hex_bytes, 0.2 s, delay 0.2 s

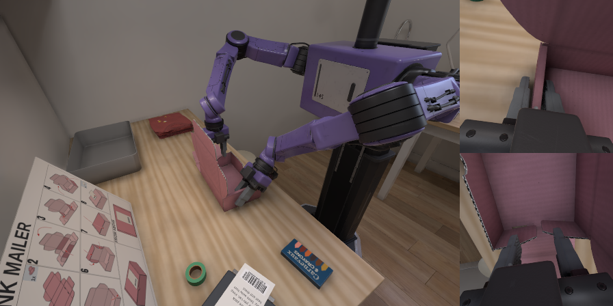R -73 478 683, -1 100 -1, -87 -1 -49, 48. L 2 519 482, -63 69 -35, -44 6 90, 21. Base. Camera 550, -3 57 82, 100 5 0

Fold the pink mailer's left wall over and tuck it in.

7FC7FB72680380081D7C187D80377B7E877A7DFB82800800800
